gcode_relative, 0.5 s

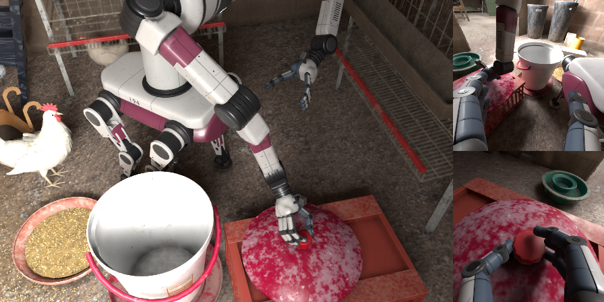R 723 -217 349, 71 -35 -62, -30 -94 18, 48, tips 0 -32 144, 23 16 143, 0 33 146, -23 28 146. L 477 98 615, -13 -92 -38, -99 14 0, 126, tips 0 76 145, 23 -74 147, 0 -74 147, -23 -74 147. Camera 938 -959 1523, -39 57 -72, 84 54 -2

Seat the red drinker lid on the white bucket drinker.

T1 G91 G1 X0.2 Y0.0 Z42.0 A0.0 B0.0 C0.0 S32.6
T1 M100 (thumb) 0.0 -1.4 1.9
T1 M100 (index) 0.0 -2.5 0.0
T1 M100 (middle) 0.0 -3.1 -0.5
T1 M100 (ring) 0.0 -4.2 -0.8
